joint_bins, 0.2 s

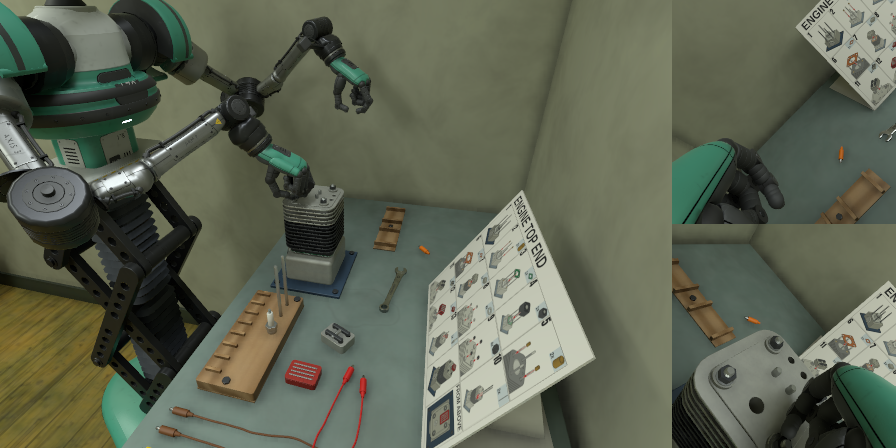R joints 48 25 -65 111 26 -82 51, 437 29 210, 0 0 -100, 94 34 0, 2, tips 17 35 106, 18 58 109, 6 45 64, -10 41 57, -21 41 52. L joints 31 42 -6 110 47 -93 9, 502 304 335, 0 0 -100, -98 18 0, 10, tips 18 -29 106, 18 -64 108, 7 -44 74, -10 -40 66, -21 -39 59. Torso joints 387. Base. Camera 747 -676 582, -25 83 -49, 96 28 -1

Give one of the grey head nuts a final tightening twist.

128 128 128 128 128 128 128 1 128 128 128 128 128 128 128 128 128 128 128 128 128 129 127 128 128 128 128 128 128 128 27 128 128 128 128 128 128 128 128 128 128 128 128 128 128 128 128 128 128 128
